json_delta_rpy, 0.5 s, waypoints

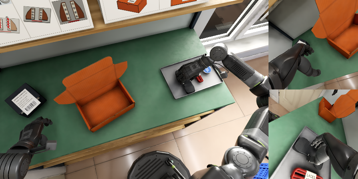R 433 -409 870, 0 -1 -100, 31 95 -1, 42, tips 16 12 125, 21 70 126, 4 69 127, -13 72 121, -27 60 109. L 567 259 990, -4 -11 -99, -96 28 1, 73, tips 15 -3 124, 21 -91 126, 4 -91 125, -12 -91 122, -28 -93 108. Base. Camera 308 65 1652, 29 -26 -92, -61 -79 3

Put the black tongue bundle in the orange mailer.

{"right": {"position": {"x": 0.2, "y": -0.9, "z": 19.2}, "rotation": {"roll": -0.2, "pitch": 0.1, "yaw": 0.0}, "grip": 0.32, "thumb": {"thumb_x": -0.1, "thumb_y": 18.9, "thumb_z": -2.7}, "index": {"index_x": 0.1, "index_y": -12.3, "index_z": -2.7}, "middle": {"middle_x": 0.3, "middle_y": -9.5, "middle_z": -2.5}, "ring": {"ring_x": 0.0, "ring_y": -0.6, "ring_z": -0.1}, "little": {"little_x": 0.0, "little_y": -0.8, "little_z": 0.0}}, "left": {"position": {"x": -0.2, "y": -0.2, "z": 0.3}, "thumb": {"thumb_x": 0.1, "thumb_y": -0.1, "thumb_z": 0.0}, "index": {"index_x": 0.0, "index_y": -0.2, "index_z": -0.6}, "middle": {"middle_x": 0.0, "middle_y": -0.2, "middle_z": 0.0}, "ring": {"ring_x": -0.5, "ring_y": -0.3, "ring_z": 0.0}, "little": {"little_x": 0.0, "little_y": 0.3, "little_z": 0.0}}, "base": {"forward": 0.1, "left": 0.0, "turn_left": 0.0}}
